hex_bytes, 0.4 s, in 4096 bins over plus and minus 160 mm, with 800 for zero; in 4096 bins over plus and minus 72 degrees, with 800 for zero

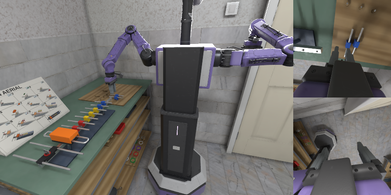R 732 249 1043, 0 100 0, 96 0 -29, 94. L -286 438 998, 0 100 0, 32 0 95, 24. Base. Camera 1315, -2 45 89, 100 5 0

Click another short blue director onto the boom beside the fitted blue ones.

80080080080080080000084999690A80D7FF81ABEA800800800
